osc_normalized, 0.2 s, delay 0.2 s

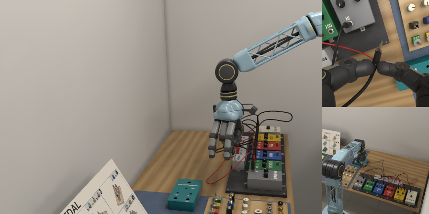R 602 130 170, -8 4 -100, 22 97 3, 4, tips 0 -15 159, 30 95 176, 0 12 160, -30 94 176. Base. Camera 241 1500 722, 41 -87 -27, -91 -41 -5

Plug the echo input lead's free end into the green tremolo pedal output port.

[-0.106, -0.175, 0.113, -0.111, -0.103, -0.334, 1.00, 0.000, 0.000, 0.000, 0.000, 0.000, 0.000, 0.000, 0.000, 0.000, 0.000, 0.000, 0.000, 0.000, 0.000, 0.000]
